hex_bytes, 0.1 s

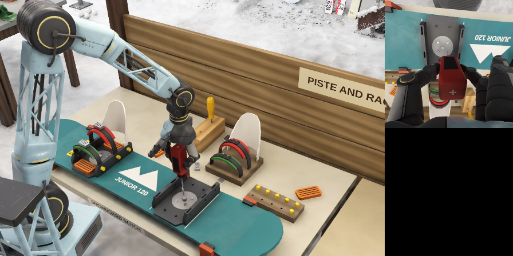R -105 1018 1240, -5 100 2, -80 -5 60, 34, tips 0 -28 175, 30 106 172, 0 29 179, -30 95 176. Base. Camera 1239, -4 58 81, 100 6 0

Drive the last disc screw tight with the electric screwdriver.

8028067DD800800800DF28008008008008008008008037EA800800800800800800
